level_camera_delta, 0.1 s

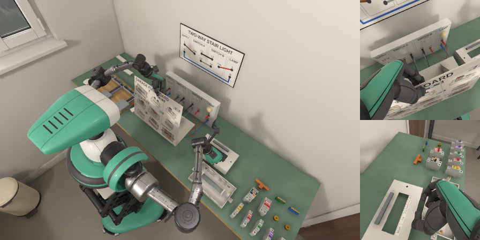R 222 974 486, 15 86 50, 71 26 -66, 14, tips 17 27 106, 17 67 108, 6 44 74, -10 40 66, -22 39 60. L -106 803 780, 4 89 -45, -66 -31 -68, 0, tips 14 -39 124, 23 -51 125, 5 -52 125, -10 -43 56, -22 -42 51. Base. Camera 1146, 2 80 59, 100 -2 0

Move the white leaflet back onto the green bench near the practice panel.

R500500500500500500499t500500500i500501500m500500500r500500500l500500500 L531527486500501499500t502482493i499507497m500509496r500500500l500500500 B500500500
